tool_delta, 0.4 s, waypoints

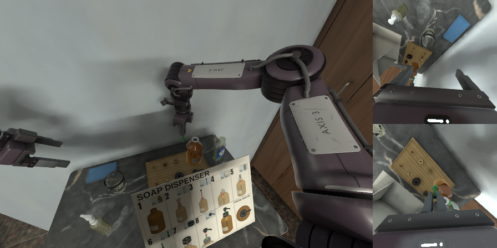R -16 410 453, 0 100 1, 32 -1 95, 9. L -421 340 270, 40 82 41, -72 0 69, 110. Base. Camera 651, 0 62 78, 100 0 0

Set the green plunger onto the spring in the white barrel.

R448526485500500500499 L500500500499500500500 B500500500
